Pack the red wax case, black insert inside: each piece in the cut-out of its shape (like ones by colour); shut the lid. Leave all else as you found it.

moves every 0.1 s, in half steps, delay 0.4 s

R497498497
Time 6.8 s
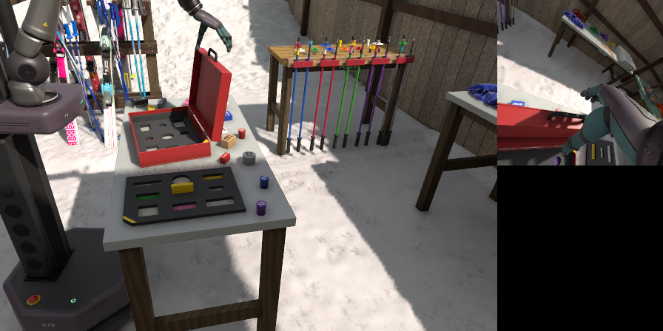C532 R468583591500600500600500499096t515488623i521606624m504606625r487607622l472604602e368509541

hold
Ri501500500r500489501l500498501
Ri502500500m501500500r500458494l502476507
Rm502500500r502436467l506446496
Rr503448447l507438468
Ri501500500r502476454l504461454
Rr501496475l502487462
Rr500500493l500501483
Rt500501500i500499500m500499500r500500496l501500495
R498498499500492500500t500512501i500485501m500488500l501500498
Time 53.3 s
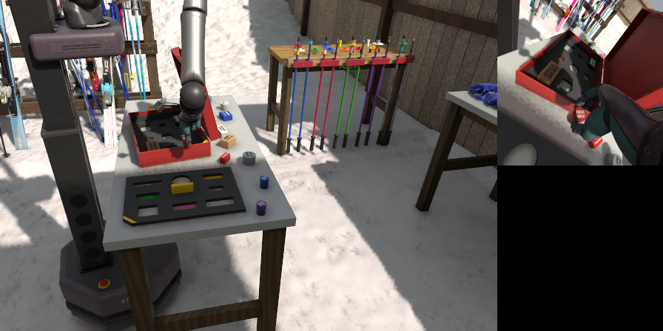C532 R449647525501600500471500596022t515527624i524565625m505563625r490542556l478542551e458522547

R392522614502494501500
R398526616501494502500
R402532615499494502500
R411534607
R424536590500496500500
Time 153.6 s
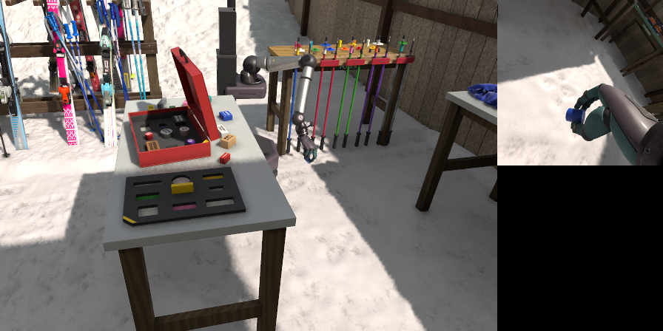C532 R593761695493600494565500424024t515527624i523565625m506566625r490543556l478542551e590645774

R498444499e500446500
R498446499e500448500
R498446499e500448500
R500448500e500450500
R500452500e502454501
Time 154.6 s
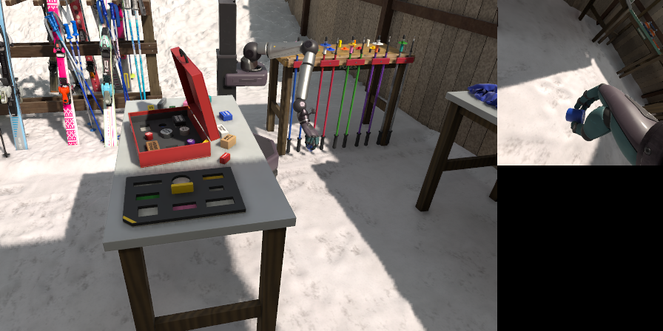C532 R593741695493600494565500424024t515527624i523565625m506566625r490543556l478542551e591625774

hold
hold
hold
R498496499e500498500
R498490499e500492500
R498484499e501486498
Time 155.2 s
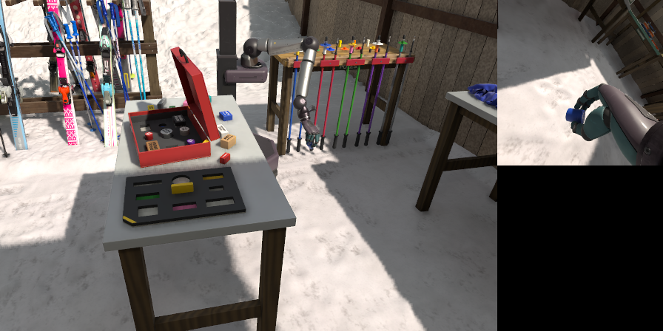C532 R593737695493600494565500424024t515527624i523565625m506566625r490543556l478542551e591620774

R500474500e500476500
R500466500t502513497e500468500
R499458502e500460500
R498448501e500448500
R498438501e500440500
R498432501e500432500
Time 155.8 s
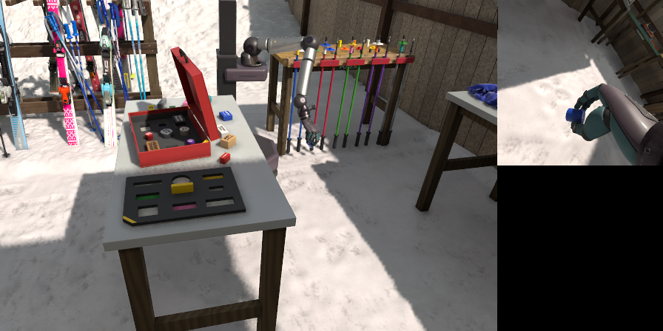C532 R593736695493600494565500424024t515527624i523565625m506566625r490543556l478542551e591619774

R498426499e500428500
R500424500e498426499
R500430500e500432500
R499432502e500434500
R498432501e500434500
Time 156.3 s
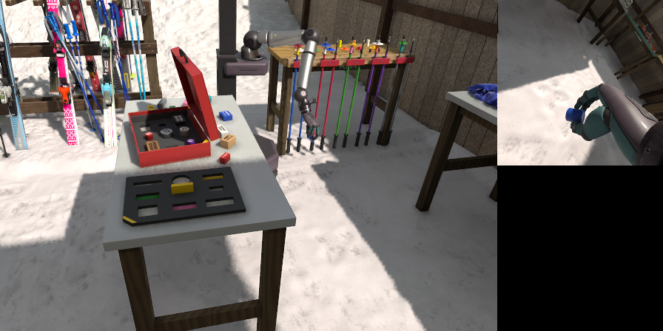C532 R593726695493600494565500424024t515527624i523565625m506566625r490543556l478542551e591609774

R498432501e500434500
R498432499e500434500
R500434500e500436500
R500434500e500436500
R499436502e500438500
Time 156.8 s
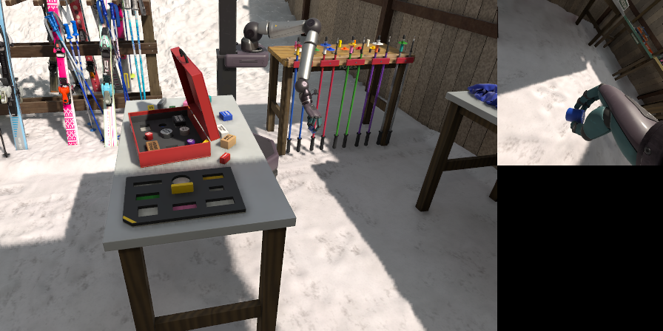C532 R593712695493600494565500424024t515527624i523565625m506566625r490543556l478542551e591596774

R498436501e500436500
R498434501e500436500
R498436501e500436500
R498434501e500436500
R499436502e500438500
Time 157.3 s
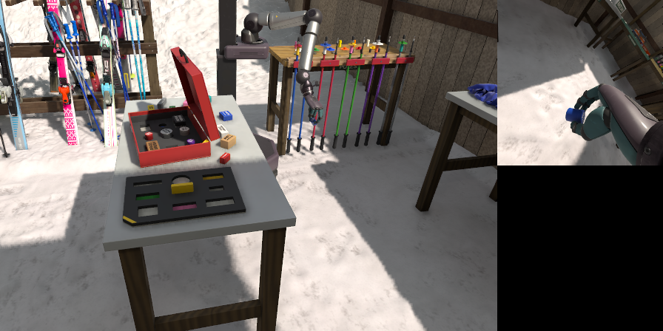C532 R593701695493600494565500424024t515527624i523565625m506566625r490543556l478542551e591584774

R500438500e500440500
R500440500e500442500
R498440499t500513497e500442500
R498438501e500440500
R498438501e500440500
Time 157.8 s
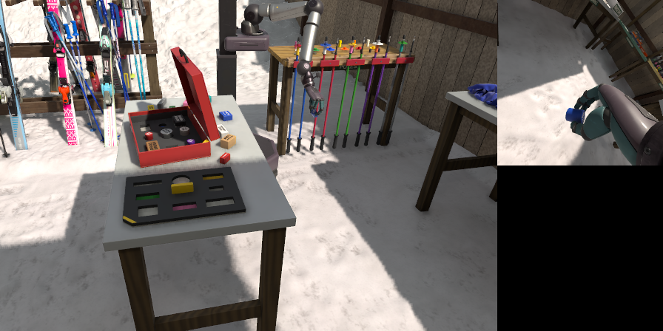C532 R593688695493600494565500424024t515527624i523565625m506566625r490543556l478542551e591572774

R498440501e500440500
R498438501e500440500
R498436501e500438500
R498434499e500436500
R500436500e500438500
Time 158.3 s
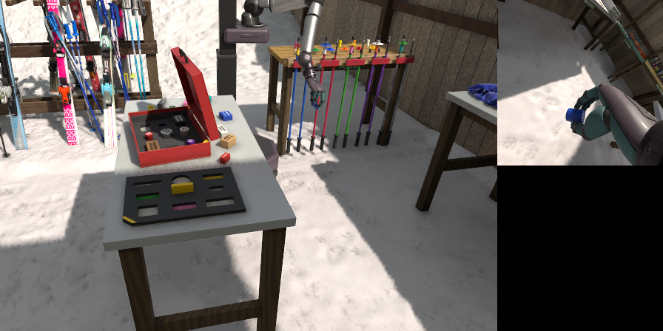C532 R593677695493600494565500424024t515527624i523565625m506566625r490543556l478542551e591561774

R500438500e500440500
R498440501e500440500
R498438501e500438500
R498436501e500438500
R498436501e500438500
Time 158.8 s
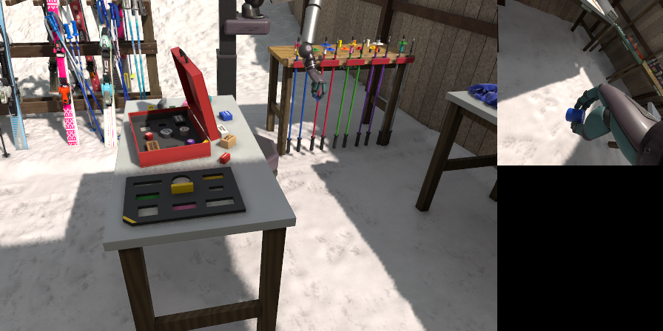C532 R593665695493600494565500424024t515527624i523565625m506566625r490543556l478542551e591549774

R498438501e500440500
R498438501e500440500
R499438502e500440500
R499438502e500440500
R499442502e502444501
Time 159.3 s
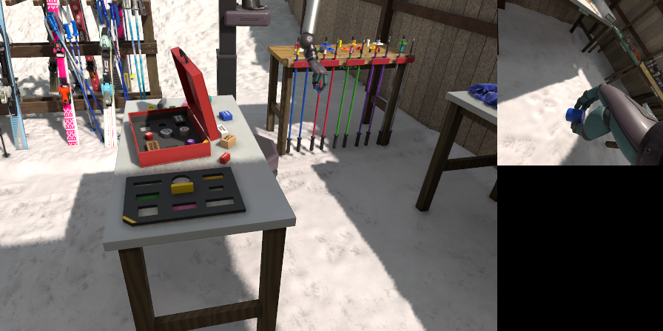C532 R593655695493600494565500424024t515527624i523565625m506566625r490543556l478542551e590538774

R498450501e502452501
R498458501e502460501
R498468499e502470501
R498476499
hold
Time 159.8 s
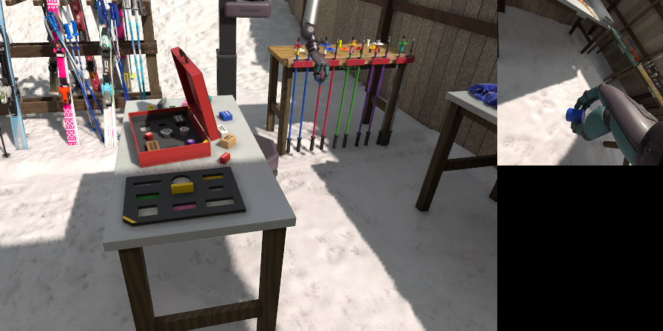C532 R593643695493600494565500424024t515527624i523565625m506566625r490543556l478542551e591526774

hold
hold
hold
hold
hold
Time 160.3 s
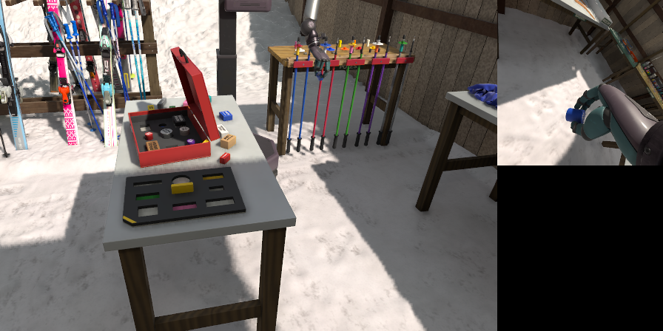C532 R593638695493600494565500424024t515527624i523565625m506566625r490543556l478542551e591521774

B497500500
B493499501
B488499501
B483499501
B478499501
B473498502
B469497502
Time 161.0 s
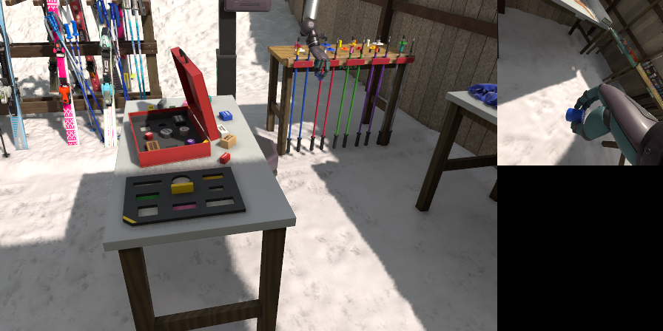C532 R593638695493600494565500424024t515527624i523565625m506566625r490543556l478542551e590521773

B465497502
B461496503
B457496503
B452496504
B448496504
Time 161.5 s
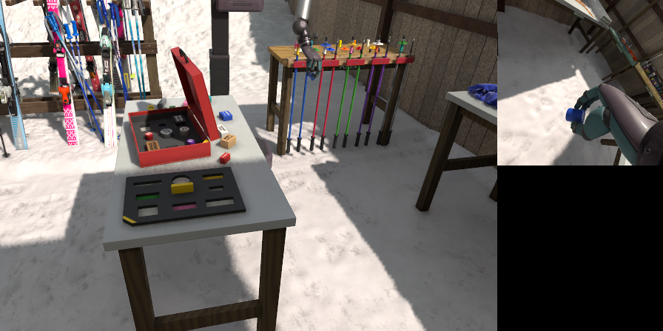C532 R581638693493600494565500424024t515527624i523565625m506566625r490543556l478542551e578521772

B445496504
B442495504
B438495504
B435494504
B433494504
